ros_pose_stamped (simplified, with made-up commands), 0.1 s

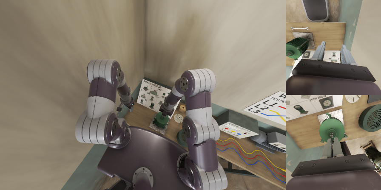R 355 -17 255, 1 -1 -100, -15 -99 0, 9. L 284 264 298, 0 0 -100, 28 96 0, 50. Base. Camera 8 29 986, 52 21 -83, 38 -92 0
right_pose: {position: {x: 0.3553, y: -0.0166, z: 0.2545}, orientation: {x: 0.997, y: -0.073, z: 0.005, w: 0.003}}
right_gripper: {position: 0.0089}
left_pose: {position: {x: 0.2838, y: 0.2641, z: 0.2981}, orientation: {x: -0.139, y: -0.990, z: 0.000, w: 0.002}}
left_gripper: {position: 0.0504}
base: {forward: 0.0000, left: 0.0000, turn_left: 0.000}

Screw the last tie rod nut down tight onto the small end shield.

right_pose: {position: {x: 0.3450, y: 0.0197, z: 0.2728}, orientation: {x: 0.996, y: 0.084, z: 0.003, w: -0.002}}
right_gripper: {position: 0.0000}
left_pose: {position: {x: 0.2840, y: 0.2642, z: 0.2981}, orientation: {x: -0.139, y: -0.990, z: 0.000, w: 0.002}}
base: {forward: -0.0001, left: -0.0001, turn_left: 0.000}
